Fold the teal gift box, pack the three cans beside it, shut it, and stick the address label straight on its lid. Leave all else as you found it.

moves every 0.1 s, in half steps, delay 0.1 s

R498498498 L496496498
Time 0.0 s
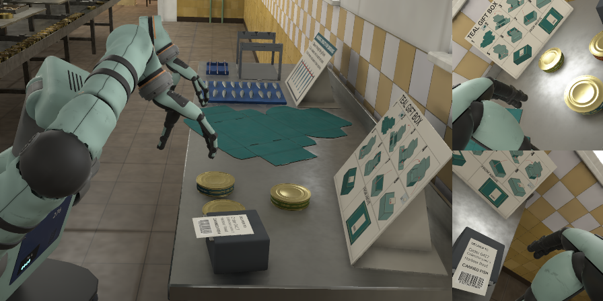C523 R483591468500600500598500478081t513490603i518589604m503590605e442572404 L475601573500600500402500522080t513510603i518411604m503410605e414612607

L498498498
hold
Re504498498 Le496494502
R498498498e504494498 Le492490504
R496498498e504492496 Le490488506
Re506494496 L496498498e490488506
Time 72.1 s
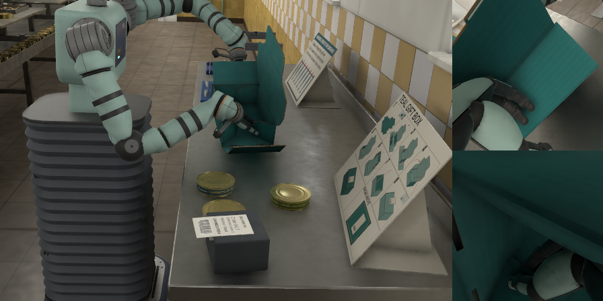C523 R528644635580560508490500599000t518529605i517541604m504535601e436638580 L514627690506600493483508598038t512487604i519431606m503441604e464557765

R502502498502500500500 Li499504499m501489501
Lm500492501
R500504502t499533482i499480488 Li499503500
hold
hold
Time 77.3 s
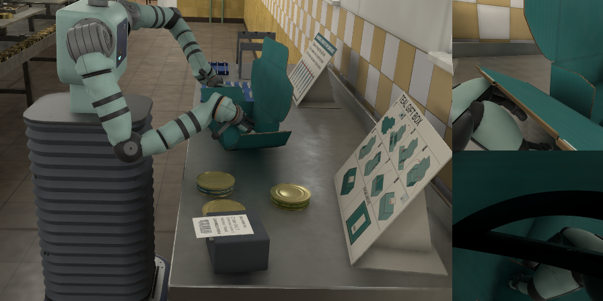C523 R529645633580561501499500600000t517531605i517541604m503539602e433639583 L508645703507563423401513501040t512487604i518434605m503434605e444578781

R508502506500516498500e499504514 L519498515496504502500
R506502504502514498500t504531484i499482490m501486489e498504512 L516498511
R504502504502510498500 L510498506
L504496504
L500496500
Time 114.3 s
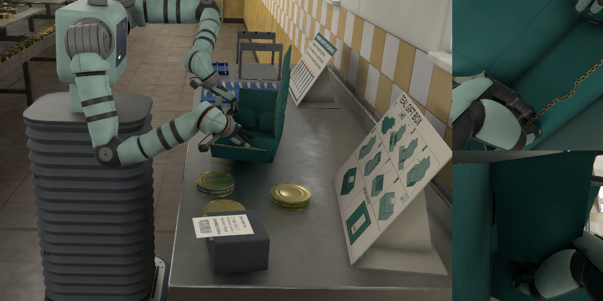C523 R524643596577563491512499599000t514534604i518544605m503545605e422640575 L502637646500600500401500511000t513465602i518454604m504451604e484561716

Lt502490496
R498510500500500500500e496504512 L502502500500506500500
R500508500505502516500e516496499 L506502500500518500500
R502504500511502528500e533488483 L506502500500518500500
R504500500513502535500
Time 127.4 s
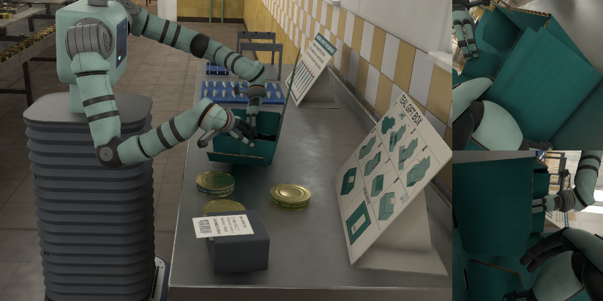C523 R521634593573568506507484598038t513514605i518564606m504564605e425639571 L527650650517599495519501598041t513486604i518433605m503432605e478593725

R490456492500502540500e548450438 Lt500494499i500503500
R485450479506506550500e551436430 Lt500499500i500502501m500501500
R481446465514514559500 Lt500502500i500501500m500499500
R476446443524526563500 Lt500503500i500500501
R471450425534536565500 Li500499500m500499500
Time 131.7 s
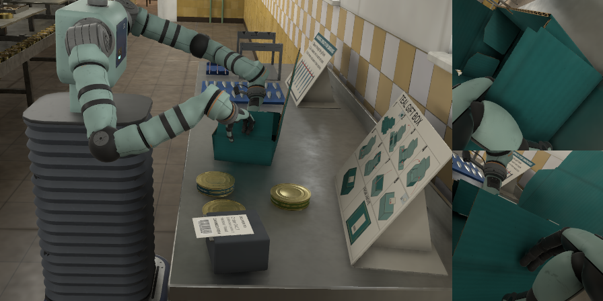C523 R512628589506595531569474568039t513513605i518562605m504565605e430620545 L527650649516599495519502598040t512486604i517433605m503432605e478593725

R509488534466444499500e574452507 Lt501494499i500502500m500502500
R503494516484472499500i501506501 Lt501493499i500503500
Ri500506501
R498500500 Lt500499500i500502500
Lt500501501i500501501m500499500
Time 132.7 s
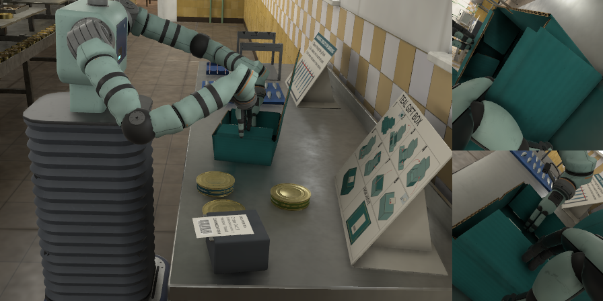C523 R516630595504600500521499598045t513511605i518571605m504566605e448611548 L527650650516599495519502598041t513487604i517433605m503432605e478593725

R498576498491502484500t500509499i500492500m500499501e465554527 L500498504510498498500t501491499i500504500m500503500
R500564492486502487500t500508499e473540523 L500492510514498497500t501491499i500506500
R497538480480502495500t500506499m500497500e488512506 L503486518520496495500t500496500i500506500
R493514470478504501500t500496500i500497500m500499500e496494490 L503480524522496495500t499498500i500508500m500505500
R491502466482504503500m500498500 L505482532518496497500t499501500i500508500m500505499
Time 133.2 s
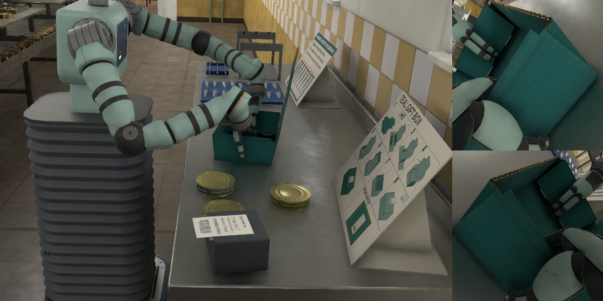C523 R516646593515598490520507598037t513518604i518568605m504567605e441620552 L528649651518598504518493598035t514478603i517430605m503431606e479589725

R491498468486504503500i500494500m500495500 L507488534514496499500t499508501i501508500m500506499
R495498474490502502500i500488500m500490500 L507492532508498498500i501512500m500510498
R497500478i500483500m500485499 L505494528i501517500m500515497
R497500480498502500500i500478499m500480498 L505494524500500498500i500521500m500519497
R497498486504500500500i499474499m500476497 L503492518492500500500i500523499m500522496
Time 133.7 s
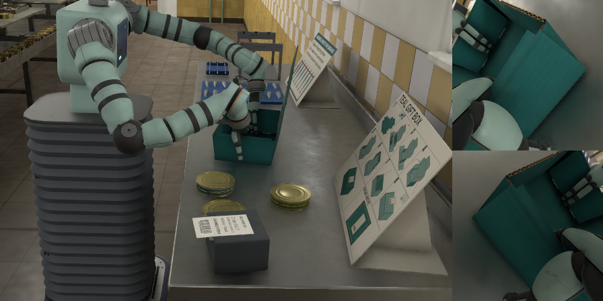C523 R515646588514597482521515597055t513513604i518581605m503581606e441618549 L528646656520597513516483597052t512486604i518421605m504421607e480585727

R498496494512498498500i499471498m501473496 L502492510482502503500i500526498m500524495
R498498496516498497500i499469498m501471496 L502494508478504503500i500527498m500524494
R498502490514500497500i500470496m501472495 L502498512480504503500i500525497m500523493
R498508488508500498500i500472495m500474494 L501504516484502501500i500521496m500519493
R496512488i499475494m500477493 L503510516
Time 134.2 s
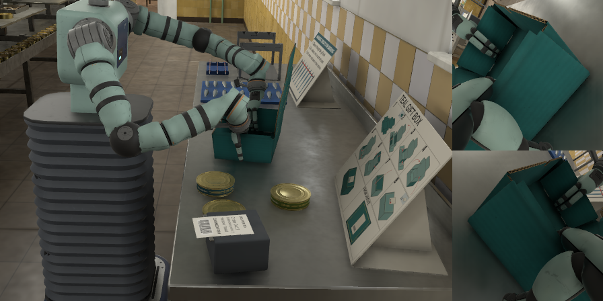C523 R515646590517598495519501598044t513513604i518570606m504569606e439620550 L528646654517598501519496598040t512486605i518433606m503433605e479589729

R497516486i499476494 L503512518496500500500
R497518484496502500500i499477494 L503514518498500500500m501514495
R495520484494502500500 L503514516502500498500m501514496
R495524482492502502500 L503514516506498498500
R497524480490502502500m501483493 L503516516506498498500i498515496
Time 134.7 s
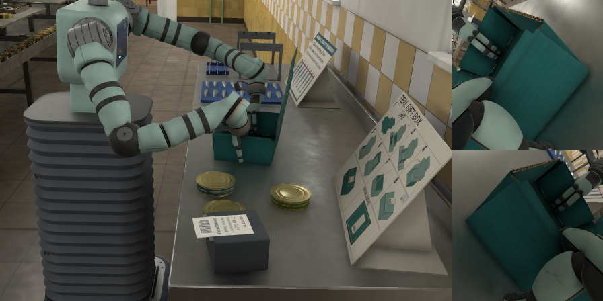C523 R515648591516599495519501598038t513513604i518563605m503563605e439621551 L528649654517599500519497598037t512486605i519436605m504436604e478591728

R497522480492502500500m501485494 L503516514504500496500m500512497
R497520480494500500500i499483496m501487495 L503516514504500496500m500511497
Ri499484497m501488496 L503516514502500498500i499513497m500510498
Ri499485497m501489496
Ri500486497m501489497 Li500512497m501509498
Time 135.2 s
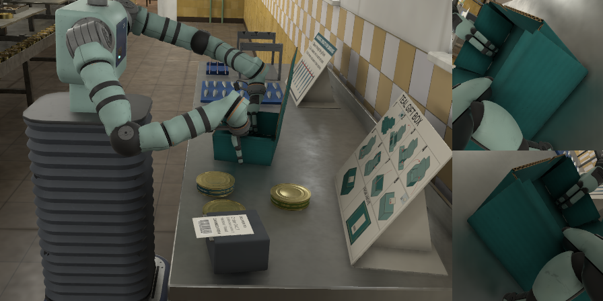C523 R515648591516598492520505598036t513513604i517561604m503561604e440621551 L528649654517598503518494598036t512486605i517437605m503437604e478590727

R502500498500500500500i500486497m501490497 L502500498500500500500i500511497m501509498
Ri501487498m501491498 Lm501508499
Ri500489498 L500500502i499509498
Ri500493499m500496499 Lm500504500
Ri500494499m500498500 Li499505499m500502500
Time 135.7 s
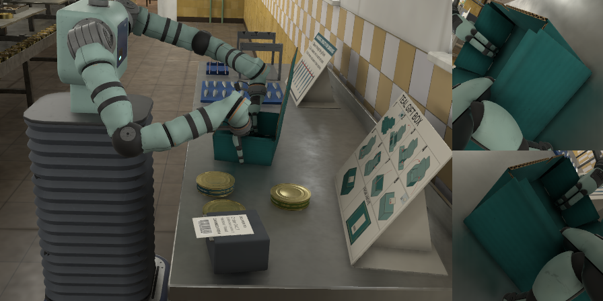C523 R516649592515599493520504598032t513513604i518558604m504558603e440621551 L528649653516599503518494598033t512486605i518440604m504440604e479590726

Ri500495499m500499500 Li500504500m500501500
R494500488500500500500i500496499m500500501 L502498512498500500500i500503500m500501500
R493498476502500498500i500497500m500501500 L503494522494500498500i500503500m500500501
R493496474504500496500i500497500m499500500 L503490524492502498500i500503500m499500500
R497492486504500498500i500496500m500499500 L501488514492502500500m500502499
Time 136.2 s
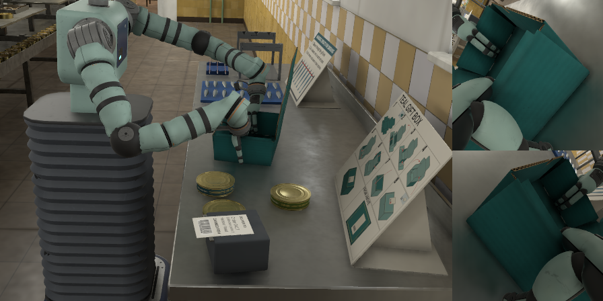C523 R515648590516598494519503598037t513513604i518562605m504563605e439621550 L528648654517599501518496598037t512486605i517436605m504436606e478591728

R498490492506500498500 L502488510i500506499
Rm500497499 Lm500503499
Li500505499
Li500504499
Ri499493498 Lm500501499
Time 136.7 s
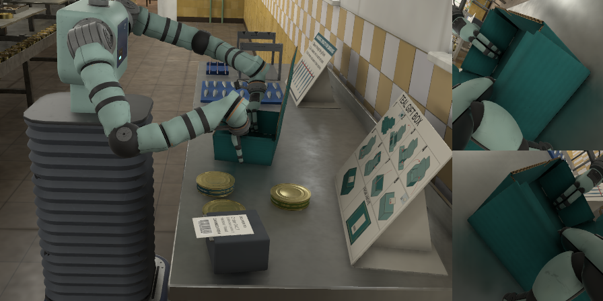C523 R515647590517598495520501598041t513513604i518566606m504566606e438621550 L528647654518598499519497598038t512487605i518436605m503436605e478591729

R496498496498500500500 L500494510498500500500i500503499
R496496492490502502500 L501494514506498498500
R496496488484504501500m500495498 L501494518512498498500
R495496482484504501500 L503492522512498498500
R495494480488502502500i500491498 L503494522508498498500i500505500
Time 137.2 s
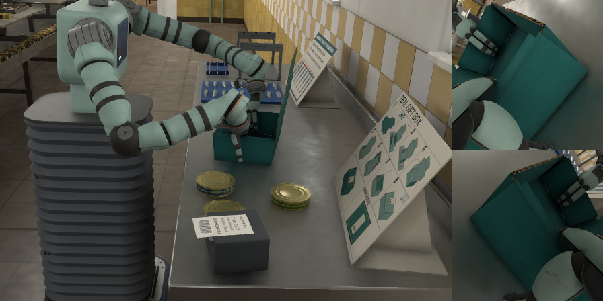C523 R515647589516598489521508598042t513513604i518567605m503567606e439619549 L528647656519598505518492598040t512487605i518434605m503434605e479589729

Rm500493498 L501494518504498498500
R498496492502500498500i500488499m500491498 L502494512498500500500i499510500m501508499
R498496496512498496500i499487499m500490498 L502496506486502501500
R498496498518498497500i499487499m500490498 L500498504482504503500i499513499m500511499
R498498498514498497500i499488498m500491498 L500500508486502501500
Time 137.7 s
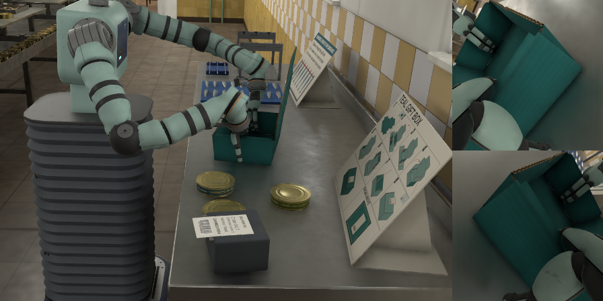C523 R515646587516598488521508597042t513513604i518568605m503568605e439619548 L529646657519598505518492598044t512487605i518430606m504430606e478588730

R498500494508498496500m500492498 L500498510490500502500i500511498m500510498
Ri500490499 L500498510i500510498
R496498494502500500500 Li500510498
hold
Rm501494499
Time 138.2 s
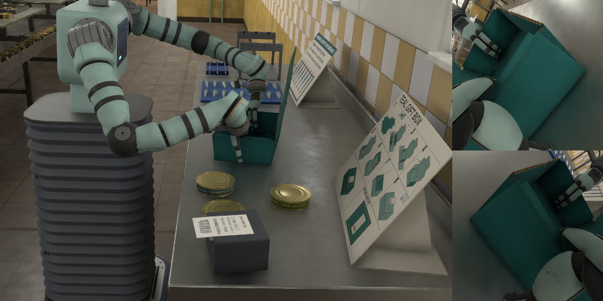C523 R515647588517598495520502598039t513513604i517564605m503565605e438620549 L528647656517599498519499598039t512487605i518435605m503434606e477591731

R498500492 L502500510
R498506494i500492498 L500506510
R496512494m500495499 L500510510
R496518494498500500500i500493499 L502518510500502498500m500507498
R498522492496500500500 L502522510504500498500
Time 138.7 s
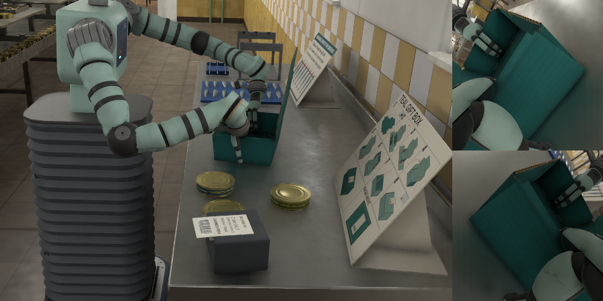C523 R515647588517598495520501598038t513513604i518563605m504563605e438620549 L528647656517599498518499598038t512487605i518436605m504435605e477591730

R498526492494500500500i500495499m500497499 L502526510508500498500i499507499m500506498
R498530492490500500500i500495499m500498499e494514512 L502528510508500496500m500505498
R500530494490500500500i500496499 L504530510508500496500i500506500
R500530494492500500500m500498500 Li500505500
Ri500496500 L504528510m501504499
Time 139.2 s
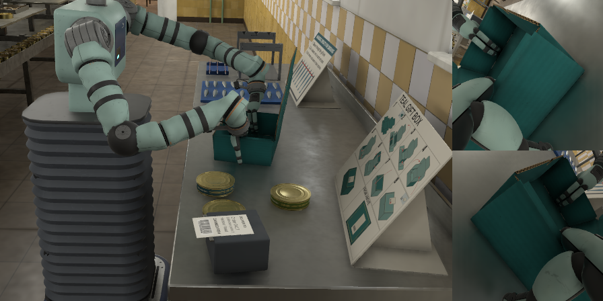C523 R515648588516598492521505598038t513513604i517563605m503564605e439620550 L528648656517599501518496598038t512487605i517436605m503436605e478591728

Rm501499500
Ri501497500 Li501504499
hold
Rm500499500 Lm501503500
Ri500498500
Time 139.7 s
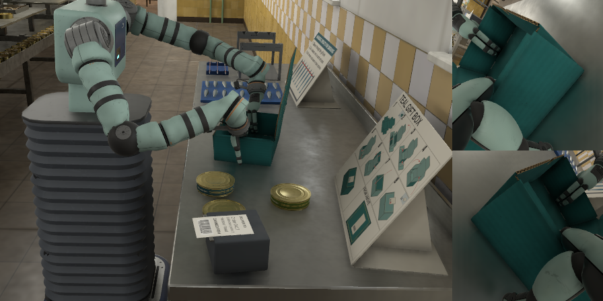C523 R515648588515599492521505598039t513513604i518564605m504564605e439620550 L528648656517599501518496598038t512486605i517436605m504436605e478591728

Rt500498500i500499500m500501500 Lt500502500i500502500m500501500
Ri500501500m500502500 Li500501500m500500499
Ri500501500m500502500 Li501500500
R500528494i500501500m500502500
Ri500501500 Li501500500m500500501
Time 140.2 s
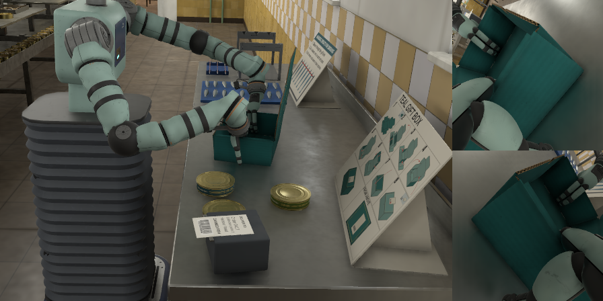C523 R514648588515599491521505598042t513512604i518565605m504566605e439620550 L528648656517599502518495598040t512488605i518435605m504434604e478591728

Ri500501500 Li500500501
Ri500502500 Li500499500m499500500
Li499499500
Lm500499500
hold
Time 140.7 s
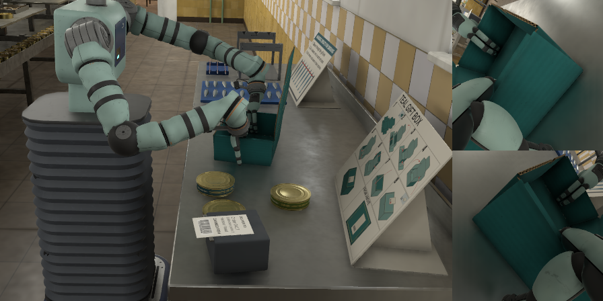C523 R514648588515599491521506598044t513511604i518567605m504567605e439620550 L528648656517599502517495598042t512488605i518433605m503433605e478591728

Li500499500
hold
Rt500498500i500502500m500502500 Lt501503500i500498500m500498500
Li500498500
L504528508
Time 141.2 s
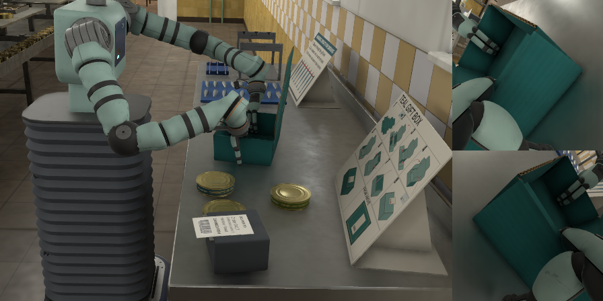C523 R514648588515598491521506598045t513511604i518568605m504568605e439620550 L528648656517599502518495598044t512489605i518432605m504432605e478591728

R502528494 Lt500501500
hold
hold
hold
hold
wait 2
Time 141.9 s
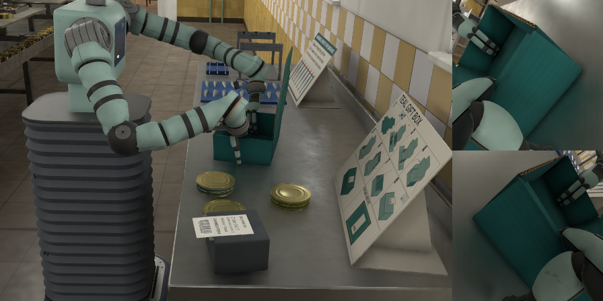C523 R514648588515598491521506598047t513510604i518569605m504569605e439620550 L528648656517598502518495598047t513491605i518431605m504431605e478591728

R500514494502498498500 L504514506498502498500
R498502494506498496500 L502502506492502498500
R500490498506498494500 L500490502492502498500
R498482502504498496500 L498482500494502498500
R496484504 L496484498
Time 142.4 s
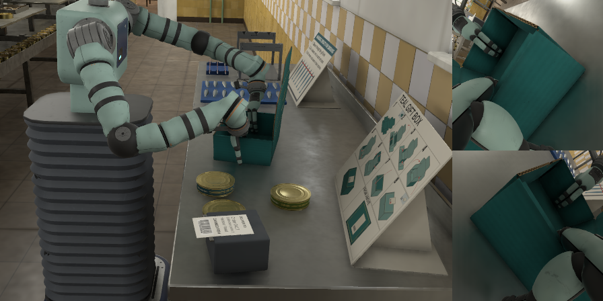C523 R515647588516599495520502598047t513510604i518569605m504569605e438620549 L528647656517599499518498598047t513491605i518431605m504431605e477591731

R496490504502500498500
R496496502
L496498502
hold
R500492504 L498492500
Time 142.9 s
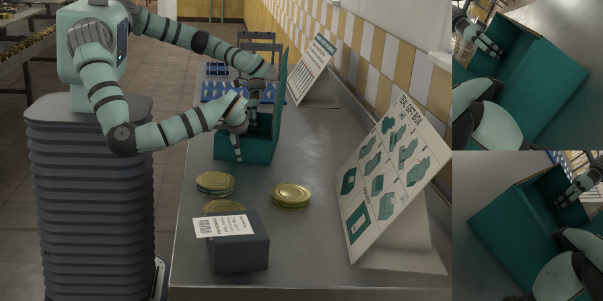C523 R514646589517598496520501598047t513510604i518569605m504569605e437620549 L528645656518598497519499598047t513491605i518431605m504431605e477591731

R501456516 L498458492498502502500e510474494
R503418526502502500500t500498500i500502500m500502500 L499420486
R497408514504508500500 L496402496498498502500
R490416494502514500500t500498500e513464474 L491406514496492504500t500498500i500501500
R487444479502524502500t500495500i500504500m500504500e493480476 L485430535494480506500t500499500m500501500
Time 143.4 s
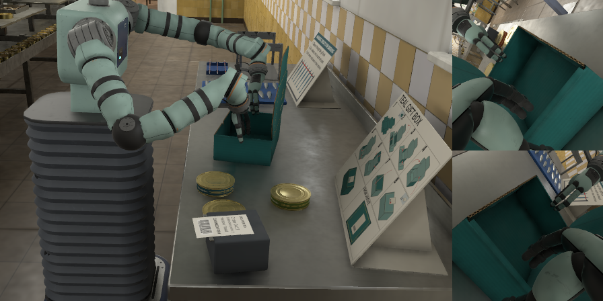C523 R515629591517598496524500597050t513508604i518571605m504571605e442613545 L528628654516599496518501598047t513491605i518431605m504431605e479582733

R483474471504532502500t500498500i500502500m500502500e475494479 L480454551494470508500m499500500
R481490469504536502500t500493500i500506500m500507500 L480468555492468508500t500495500i500503500m500502500
R481498469504536502500t500498500i500502500m500502500 L480476555492468508500t500498500i500502500
R481500467504536504500t500493500i500506500m500507500 L480476555492468508500t500495500i500503500
R481500467504536504500t500498500i500502500m500502500 L480476555492468510500t499500500i500501500
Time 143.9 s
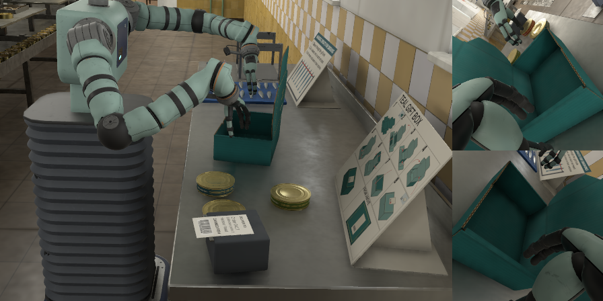C523 R510624583514599495553497585061t512503604i518576606m504576605e434611539 L523617668512599493489508599042t513488605i518433605m503432605e474574750

R481500467504536502500t500493500i499507500m500507500 L480476555492468510500m500501500
R481500467504536502500t500498500i499502500m500502500e464508493 L480474555492468508500t500501500
R481500467502536502500t500493500i500506500m500507500 L480474555492468508500m500502500
R481500467502536502500t500497500i500502500m500503500 L480478553494470508500m500501500
R481500467504536502500t501493499i500507499m500507500 L487486532496482506500
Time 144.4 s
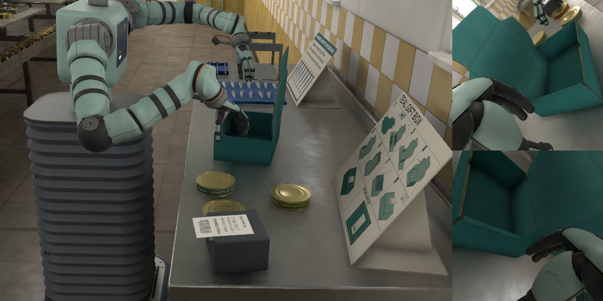C523 R505624574509599495579496561078t512494604i518585606m504584605e423611535 L518610683507599488458514590040t513487605i518434605m504434605e463568766

R481500467504536504500t501497499i500502499m500503500
R481500467504536504500t500493497i500509496m500508498e474500495
R483500465502536502500t500496499i500504499m500501500
R481500467502534502500t500495497i500509496m500506497 L498498502
R479498467504536502500t500498499i500505498m500502499
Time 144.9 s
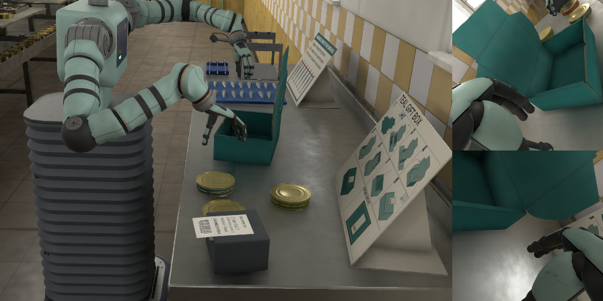C523 R500625564505600496595496530081t513487602i518589604m504591605e415611533 L517610685506599487454514587040t513487605i518434605m504434605e460566769

R479498467504536502500t500493496i500508495m500508495
R481498467502536502500t500495497i500502498m500503498e482498497
R481500467502536504500t500494496i500507495m500507496e484500497 L498498500
R481500467504536504500t500497499i500504498m500503499
R481498467504536502500t498493496i500508495m500507495
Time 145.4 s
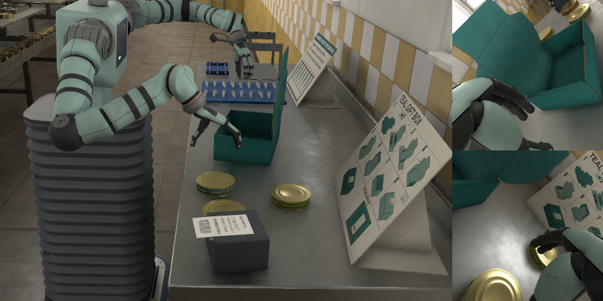C523 R496625556502600498600498498081t513481598i518596600m504598600e408610531 L517610685506599487454514587040t513487605i518434605m504434605e460566770

R483498469502532502500t500489491i500511491m500511491
R489498482500520502500
hold
hold
hold
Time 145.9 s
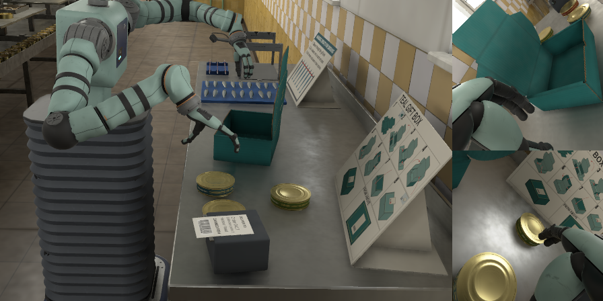C523 R492625549500600500597500476081t513469589i518610590m503611591e405608530 L517610685506599487454514588040t513487605i518434605m504434605e460566770

hold
hold
R496496502 L496498502
L496498504
R496496500 Le500492500
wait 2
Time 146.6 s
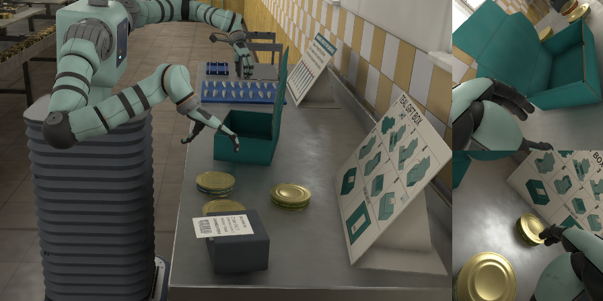C523 R492625549500600500597500476081t513469589i518610589m503611591e404608530 L517610686506599487454514587040t513487605i518434605m504434605e460565770

hold
R508536504498500492500
R518572505497500486500
R514578505496500488500
R506572502498500492500e478550545
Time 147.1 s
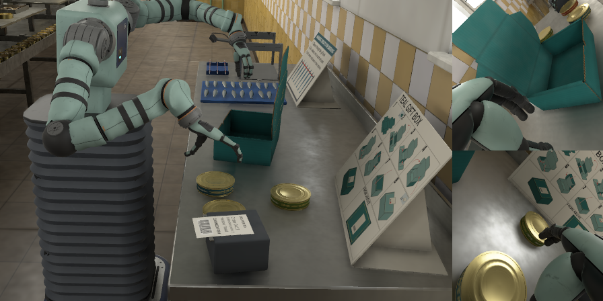C523 R495635550506600499597494476081t513469589i518610589m503611591e402615535 L517610686506599487454514587040t513487605i518434605m504434605e460565770

R502568502
R500560502
R498536502
hold
hold
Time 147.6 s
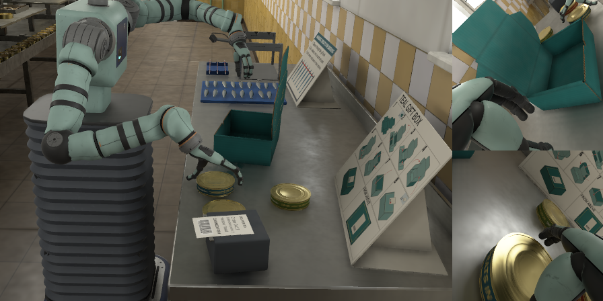C523 R496650550508600498597492476081t513469589i518610589m503611591e398624543 L517610686506599487454514587040t513487605i518434605m504434605e460565770

Rt500503503i500497503m500497503
Rt500505504i500495504m500495504
Rt500504504m500495504
Rt500503503i500495504m500495504
Rt500497498m500495504
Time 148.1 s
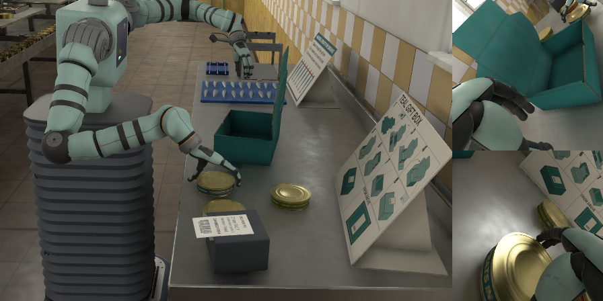C523 R496650550508600498597491476081t513472593i518606593m503606595e398624543 L517610686506599487454514588040t513487605i518434605m504434605e460565770

R498498500i500496504m500495504
Rt500497497i500495504m500495504
Ri500494504m500495503
Ri500492504m500494503
Rt500500499i500498501m500494503
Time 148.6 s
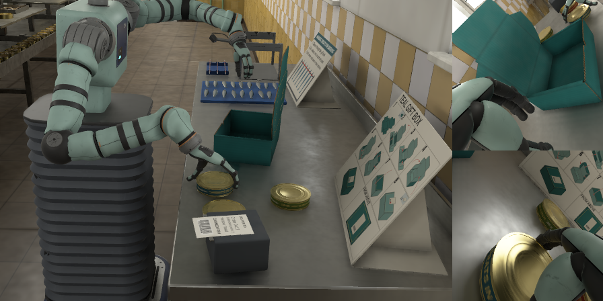C523 R496650550508600498597491476081t513470590i518599599m504598601e398624543 L517610686506599487454514587040t513487605i518434605m504434605e460565770

Rm500495503
Rt500501500i500499501m500501500
Rt499505504i500493503m500499500
Rt499511507i500488504m500496500
Rt500509506i500490503
Rt500505503i500493502
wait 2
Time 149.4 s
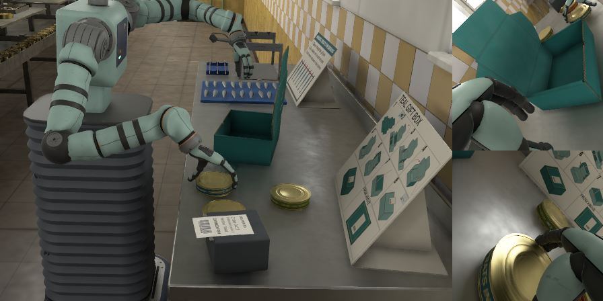C523 R496650550508600498597492476081t513472592i518595600m503595602e398624543 L517610686506599487454514587040t513487605i518434605m504434605e460565770

Rt500502501i500497501m500498500 L498496500
Rt500501500i500500501m500501500
Rt500499499i500501499m500501499
Rt500499499i500501499m500502499
Ri500501498m500502498
Ri500502498m500503498
Rt501499500i500511492m500510493
Rt501499499m500512492
Rt500499498i500508494m500510492
Rt499499499
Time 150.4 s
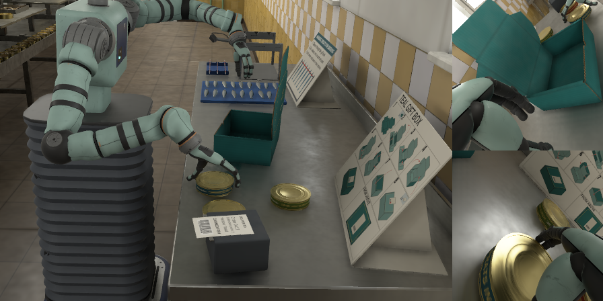C523 R496650550508600498597491476081t514470590i518606592m503605595e398624543 L517610686506599487454514587040t513487605i518434605m504434605e460565770

Rt500499499i500502499m500502498
Rt500499500
R498478500t499499500
R498446500
R496426502t499500500
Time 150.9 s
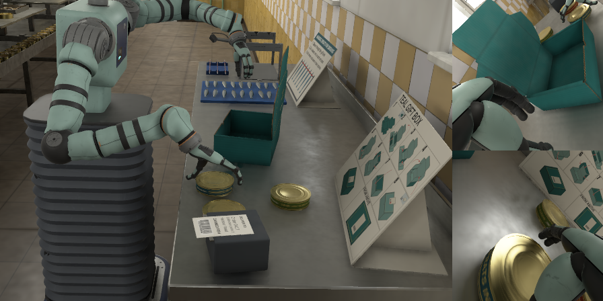C523 R496649550508600498597491476081t513468589i518610590m503611591e398623543 L517610686506599487454514587040t513487605i518434605m504434605e460565770

R492420502500500504500t499501500
R484422501502500508500
R476424501504500512500t501500500
R476442501504500512500
R488472502
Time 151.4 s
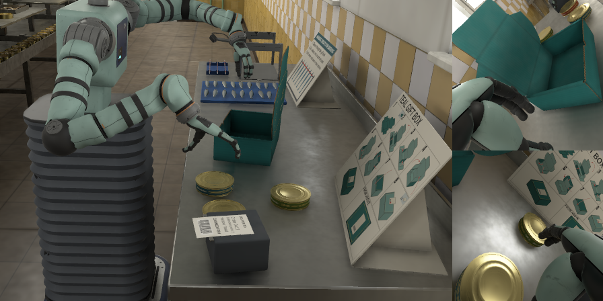C523 R492628550503600499597497476081t512469589i518610590m503611591e403612533 L517610686506599487454514588040t513487605i518434605m504434605e460565770

R496490502
hold
hold
R510536500498500494500
R520572499496500488500e486570549
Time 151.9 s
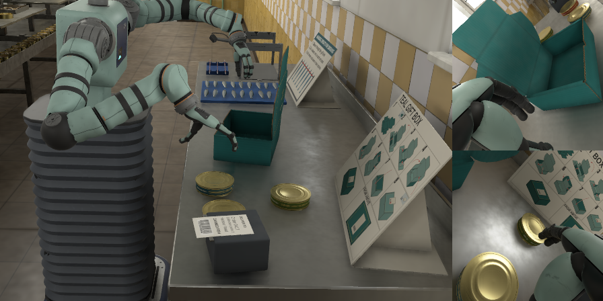C523 R491625550500600500597500476081t513469589i518610590m503611591e403609531 L517610686506599487454514587040t513487605i518434605m504434605e460565770

R518578499496500488500
R510572500496500492500
R502568502
R498562502
R498536500
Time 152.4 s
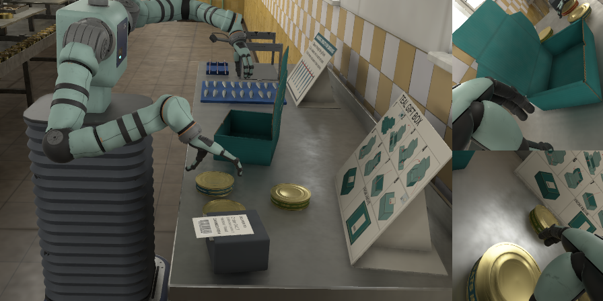C523 R495643550508600498597492476081t513469589i518610590m503611591e399623542 L517610686506599487454514588040t513487605i518434605m504434605e460565770

R496510500
hold
Rt500503502i500497502m500497502
Rt500505504i500495504m500495504
Ri500495504
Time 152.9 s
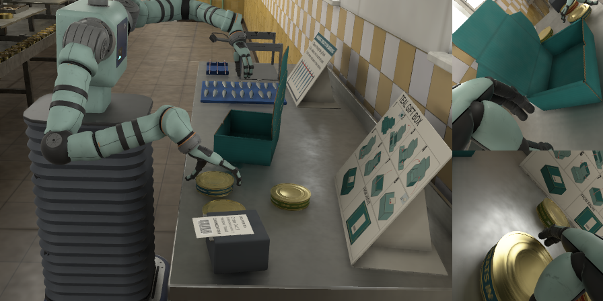C523 R495650550508600498597492476081t513469589i518610590m503610591e397624544 L517610686506599487454514587040t513487605i518434605m504434605e460565770

Rt500503503i500496504m500496504
Rt500497498i500496504m500496504
Ri500495504m500495504
Ri500493505m500494504
Ri500492505m500494504
